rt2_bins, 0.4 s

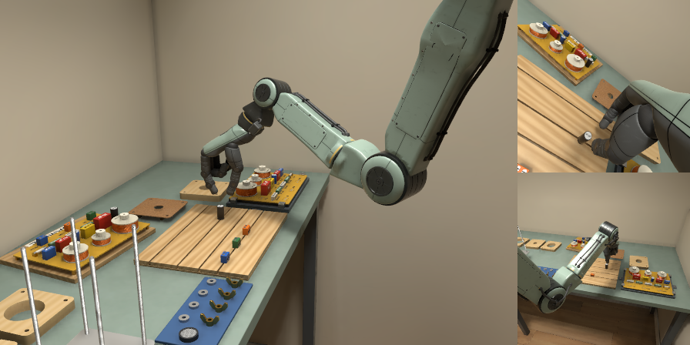R 623 -127 91, 0 0 -100, 99 12 0, 10, tips 19 36 149, 21 77 150, 8 53 90, -13 48 79. Camera 57 906 503, 39 -87 -30, -91 -41 -1

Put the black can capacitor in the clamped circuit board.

0 129 132 128 127 128 130 232 128 128 128 128 128 128 128 128 128 128 128 128
